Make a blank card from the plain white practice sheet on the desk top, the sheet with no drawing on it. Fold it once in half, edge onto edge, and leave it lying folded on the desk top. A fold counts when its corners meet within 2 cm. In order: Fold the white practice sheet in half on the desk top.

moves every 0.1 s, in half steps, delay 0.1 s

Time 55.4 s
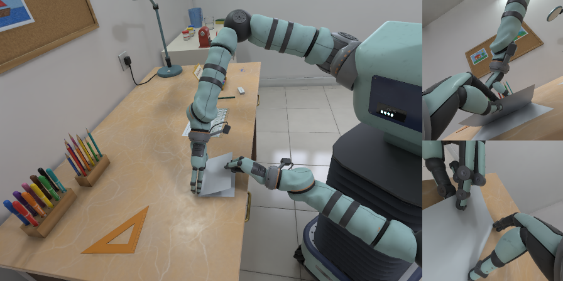C538 R475634378486599501483498401081t513489603i517589604m503590605e516547448 L497628378424548544555583506000t512467605i514456606m505463559e596628309

R510490537
R508506535
R504518522
R503522506
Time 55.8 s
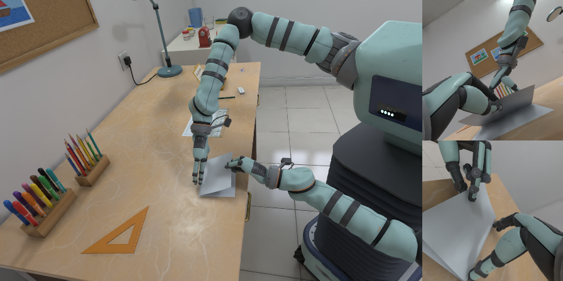C538 R476634385486599500483498401081t513489603i517589604m503590605e518547455 L497628378423547543555583506000t512467605i514456606m505463559e596628309

R504514500
R504506502
R502496502i501500500
R502484504t501502501m500499500
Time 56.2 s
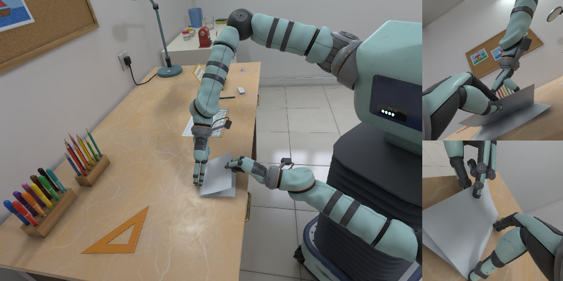C538 R476636385486599501483498401081t512489603i517589604m503590605e518548455 L497628378423547543555583506000t512467605i514456606m505463559e596628309

R505474512504500502500
R508470521508500501500
R509484527512500499500t500499500
R507502527512500499500t500499500
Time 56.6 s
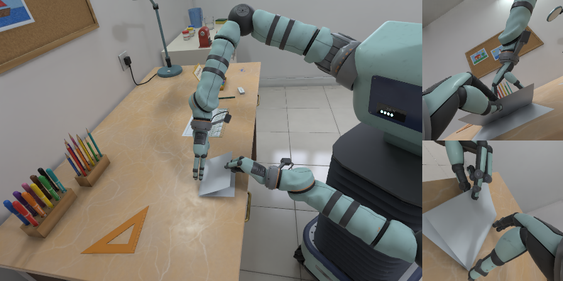C538 R476632389486599505483502401081t513490603i518589604m503590605e520545457 L497628378423547543555583506000t512467605i514456606m505463559e596628309

R506516516
R504520504
R502512500
hold
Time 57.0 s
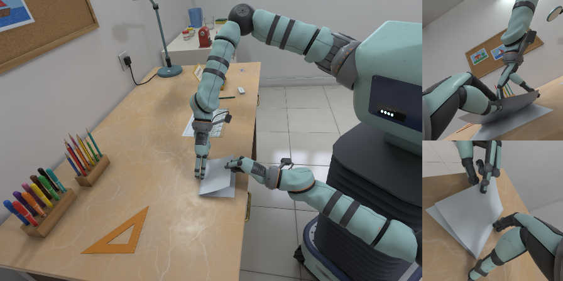C538 R477635392486599508483506402081t513489603i518589604m503589605e520545457 L497628378423547543555583506000t512467605i514456606m505463559e596628309

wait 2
Rm501501501
Lt501496499i501503499
Lt501504500i500495501m500500501
Lt501512499i499486500m500500503
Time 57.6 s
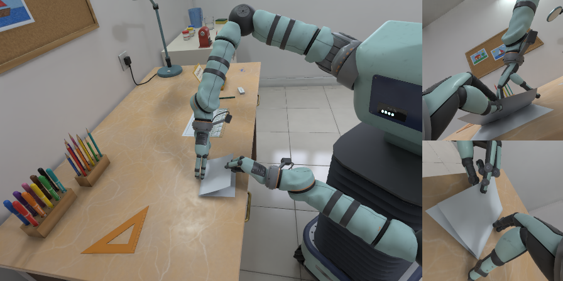C538 R477635392486599507483505402081t513489603i518590604m503589605e520545458 L497628378423547543555583506000t512467605i514456606m505463559e596628309

Ri499499500 Lt500515499i498484499
Rm500502500 L502496500i499488499
hold
hold
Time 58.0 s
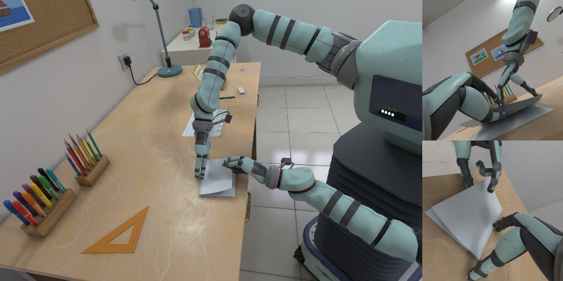C538 R477635392486599507483505402081t513489603i517589604m503589605e520545457 L497628378423547543555583506015t512480604i513441605m505463562e596628309

hold
Rm501502501
Ri501499500
Ri501498500 L508496499
Ri501497500 L516496498
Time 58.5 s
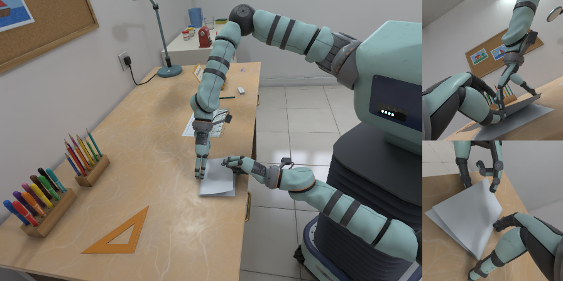C538 R477635392486599507483505402081t513489603i517589604m503589605e520545457 L497628378423547543555583506018t512482604i513439605m505463562e596628309

Ri500497501m500503500 L526496495
Ri500496501 L534494495
Ri500495502 L540492494
Ri499494502 L543486490
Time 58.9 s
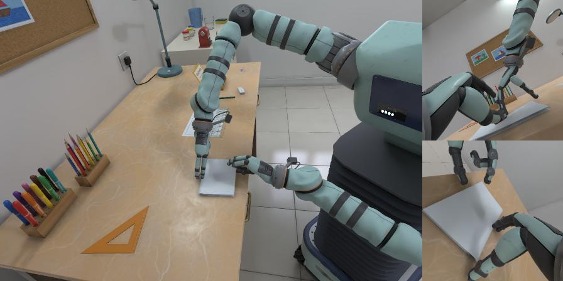C538 R477635392486599507483505402081t513489603i518586604m503589605e520545458 L502627378423547543555583506018t512482604i513439605m505463562e599630306

R502498500i499493502 L547480485500500498500e518500464
R502486502i500492502 L548474481499500494500e516494458
R502466504m500499500 L546470479499500494500e514492460
R505440508i500502500e516476514 L544466477499500494500e512488463
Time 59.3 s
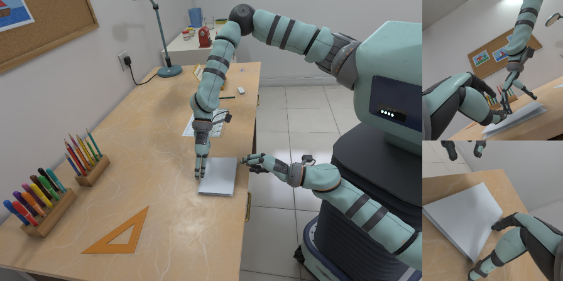C538 R476634392487599508483506402081t513489603i517580606m504592605e520545458 L512624375425549543557582506018t512482604i513439605m505463562e604631299

R508426517502500500500i500509498m500498500e523480530 L544464477499500494500e510486463
R511424525i500510498 L540462476499500494500e508482463
R516432539 L536460474499500494500e504478461
R522436554i500503499 L531456471499500492500
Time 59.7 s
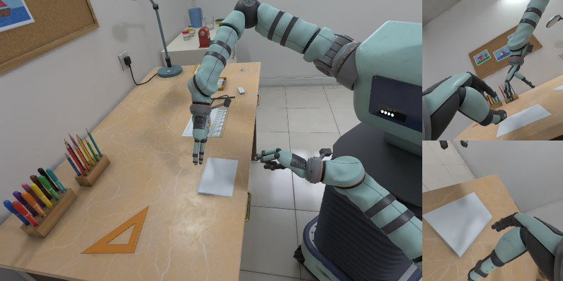C538 R477620395487599509483506402081t513489603i518586605m504590605e526542466 L521617370427553543561579506018t512482604i513439605m505463562e606628291

R529438567 L524466477499500492500
R534440579e551608583 L513482491
R529454569
R516476537
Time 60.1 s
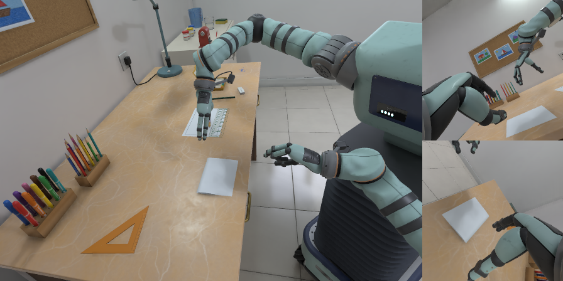C538 R483607409486599508483506402081t513489603i518588605m504590605e536562486 L526611365430557543565576505018t512482604i513439605m505463562e607624285

hold
hold
L502498500
hold
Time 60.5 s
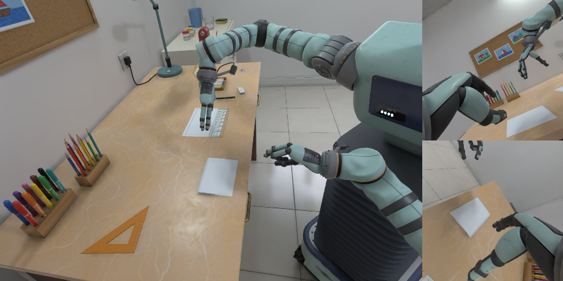C538 R484605414487599509483507402081t513489603i518588605m504590605e539565489 L526611365430557543565576505018t512482604i513439605m505463562e607624285

hold
hold
hold
hold
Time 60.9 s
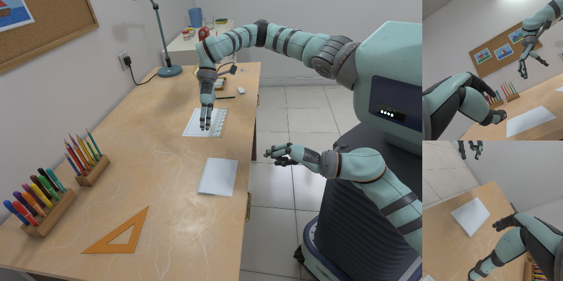C538 R484605414487599509483507402081t513489603i518588605m504590605e539565489 L526611365430557543565576505018t512482604i513439605m505463562e606624285

hold
hold
hold
hold
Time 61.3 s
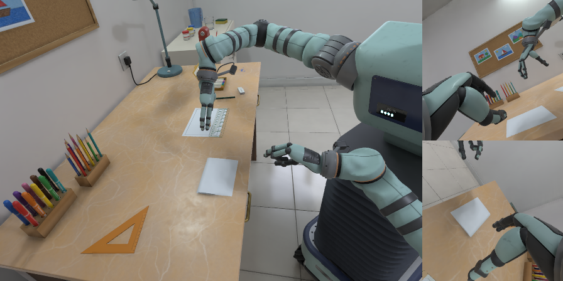C538 R484605414487599509483507402081t513489603i518588605m504590605e539565489 L526611365430557543565576505018t512482604i513439605m505463562e606624285

hold
hold
hold
hold
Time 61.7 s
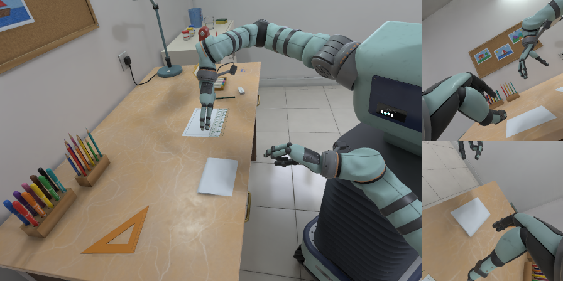C538 R484605414487599509483507402081t513489603i518588605m504590605e539565489 L526611365430557543565576505018t512482604i513439605m505463562e606624285

done
